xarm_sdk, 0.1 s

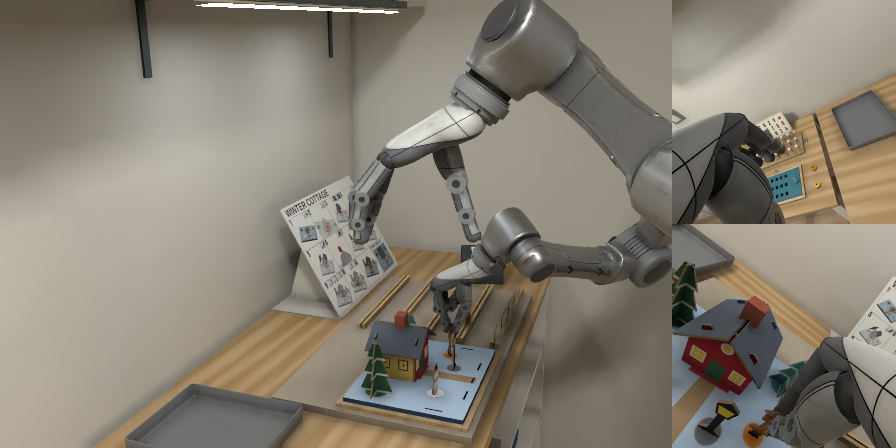R 536 -269 895, 2 0 -100, 95 -32 2, 0, tips 17 41 135, 18 55 135, 7 48 71, -10 45 64. L 589 252 1249, 0 0 -100, -100 0 0, 104, tips 9 10 133, 25 -112 135, 6 -113 135, -11 -113 131. Base. Camera 575 996 1465, 14 -95 -27, -99 -13 -3
right.set_servo_cartesian([535.7, -269.3, 894.7, 178.7, -0.4, 71.6])
right.set_gripper_position(0)
right.move_thumb(16.8, 40.6, 134.7)
right.move_index(18.0, 55.4, 135.5)
right.move_middle(7.1, 47.7, 71.4)
right.move_ring(-10.5, 44.7, 64.1)
left.set_servo_cartesian([588.7, 251.6, 1248.6, 179.9, 0.0, -90.0])
left.set_gripper_position(850)
left.move_thumb(8.8, 10.0, 133.1)
left.move_index(24.9, -112.4, 134.9)
left.move_middle(6.5, -112.6, 135.3)
left.move_ring(-11.3, -113.2, 131.3)
base.move(0.0, 0.0, 0.0)

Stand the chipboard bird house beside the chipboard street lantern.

right.set_servo_cartesian([536.4, -269.0, 893.0, 180.1, -0.5, 71.2])
right.move_thumb(18.0, 47.8, 132.3)
right.move_index(18.0, 54.2, 134.4)
right.move_middle(7.1, 47.7, 71.3)
right.move_ring(-10.4, 44.7, 64.1)
left.set_servo_cartesian([589.1, 251.6, 1248.3, 179.9, -0.1, -90.0])
base.move(0.1, 0.1, 0.0)
